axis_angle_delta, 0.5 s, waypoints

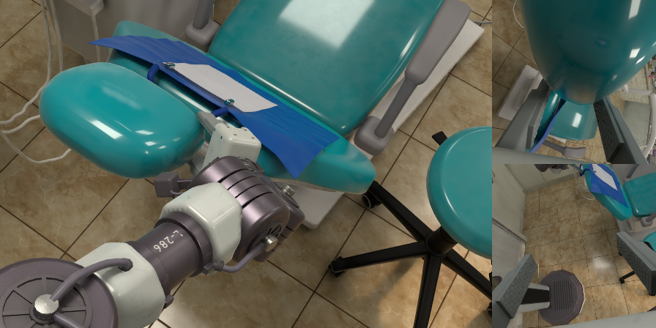R 453 -21 1344, -6 77 -64, 100 5 -4, 104. L 439 670 1046, 45 68 -58, 68 16 72, 52. Camera 109 441 1772, 41 19 -89, 55 -83 8

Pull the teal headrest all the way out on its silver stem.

right position: -0.2 -0.1 0.1; rotation: 0.28 -0.94 -0.21 0.2
left position: -1.4 0.9 2.0; rotation: 0.83 -0.16 0.54 2.5; gripper: 4.6
